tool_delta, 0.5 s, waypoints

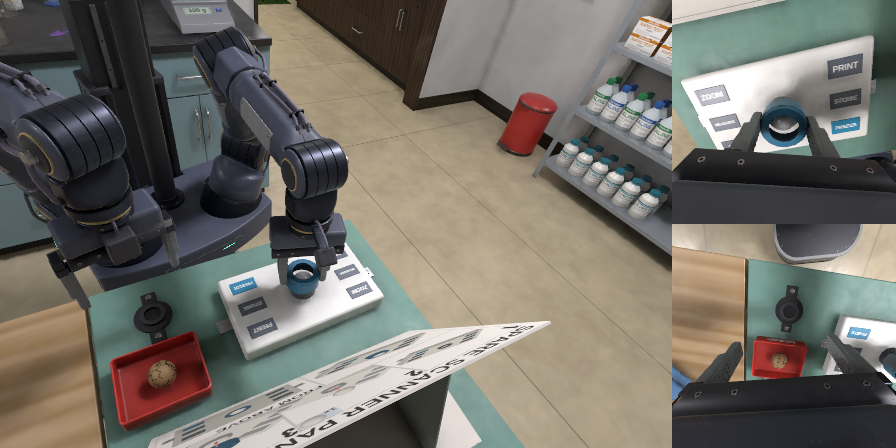R -230 461 335, 0 100 0, 74 0 67, 110. L 9 527 414, 0 100 0, -98 0 -20, 56. Base. Camera 597, 9 69 72, 99 -12 0

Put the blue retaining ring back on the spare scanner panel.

R499502500500500500500 L500500504500500500490 B500500500
